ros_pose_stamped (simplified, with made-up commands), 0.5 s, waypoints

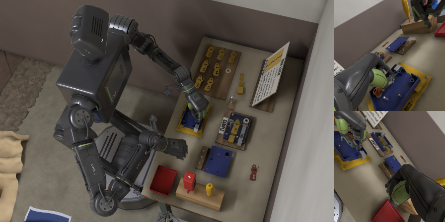R 375 -105 91, 0 -1 -100, 91 41 -1, 0, tips 21 44 80, 18 47 124, 6 44 74, -10 40 66, -22 39 60. L 398 97 39, 15 -29 -95, -86 44 -27, 0, tips 15 -36 124, 16 -56 126, 6 -44 71, -10 -41 63, -22 -40 57. Base. Camera 669 -725 1755, -22 42 -88, 94 33 -7
right_pose: {position: {x: 0.3749, y: -0.1055, z: 0.0907}, orientation: {x: -0.544, y: -0.839, z: 0.004, w: 0.000}}
right_gripper: {position: 0.0000}
right_thumb: {thumb_x: 0.0212, thumb_y: 0.0443, thumb_z: 0.0805}
right_index: {index_x: 0.0178, index_y: 0.0466, index_z: 0.1241}
right_middle: {middle_x: 0.0060, middle_y: 0.0438, middle_z: 0.0744}
right_ring: {ring_x: -0.0099, ring_y: 0.0401, ring_z: 0.0665}
right_little: {little_x: -0.0221, little_y: 0.0386, little_z: 0.0596}
left_pose: {position: {x: 0.3979, y: 0.0974, z: 0.0386}, orientation: {x: 0.505, y: -0.847, z: 0.164, w: 0.008}}
left_gripper: {position: 0.0000}
left_thumb: {thumb_x: 0.0150, thumb_y: -0.0359, thumb_z: 0.1239}
left_index: {index_x: 0.0161, index_y: -0.0556, index_z: 0.1260}
left_middle: {middle_x: 0.0059, middle_y: -0.0439, middle_z: 0.0707}
left_ring: {ring_x: -0.0097, ring_y: -0.0408, ring_z: 0.0625}
left_little: {little_x: -0.0216, little_y: -0.0400, little_z: 0.0569}
base: {forward: 0.0000, left: 0.0000, turn_left: 0.000}

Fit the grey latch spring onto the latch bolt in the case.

right_pose: {position: {x: 0.3746, y: -0.1057, z: 0.0908}, orientation: {x: -0.544, y: -0.839, z: 0.004, w: 0.000}}
right_thumb: {thumb_x: 0.0211, thumb_y: 0.0445, thumb_z: 0.0805}
right_index: {index_x: 0.0176, index_y: 0.0476, index_z: 0.1250}
right_middle: {middle_x: 0.0060, middle_y: 0.0438, middle_z: 0.0743}
right_ring: {ring_x: -0.0100, ring_y: 0.0402, ring_z: 0.0666}
right_little: {little_x: -0.0218, little_y: 0.0388, little_z: 0.0596}
left_pose: {position: {x: 0.4011, y: 0.0966, z: 0.0383}, orientation: {x: 0.644, y: -0.738, z: 0.203, w: 0.017}}
left_gripper: {position: 0.0005}
left_thumb: {thumb_x: 0.0153, thumb_y: -0.0377, thumb_z: 0.1235}
left_index: {index_x: 0.0164, index_y: -0.0529, index_z: 0.1252}
left_middle: {middle_x: 0.0058, middle_y: -0.0438, middle_z: 0.0714}
left_ring: {ring_x: -0.0098, ring_y: -0.0410, ring_z: 0.0632}
left_little: {little_x: -0.0212, little_y: -0.0398, little_z: 0.0578}
base: {forward: 0.0002, left: -0.0001, turn_left: 0.000}
